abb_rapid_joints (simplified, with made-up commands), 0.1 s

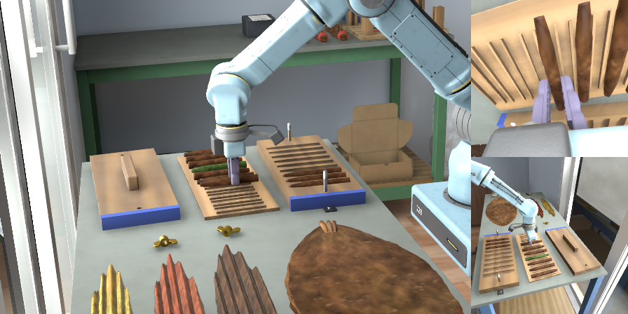R joints -6 37 -9 94 -8 58 -25, 606 -6 35, 0 0 -100, 5 -100 0, 15. Torso joints 396. Camera 813 1495 627, -13 -93 -34, -99 16 -5
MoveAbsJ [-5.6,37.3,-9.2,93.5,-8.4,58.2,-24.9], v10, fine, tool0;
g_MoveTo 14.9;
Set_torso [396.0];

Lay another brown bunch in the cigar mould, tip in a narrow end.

MoveAbsJ [-5.7,32.9,-9.6,97.5,-9.1,58.6,-25.0], v200, fine, tool0;
g_MoveTo 11.7;
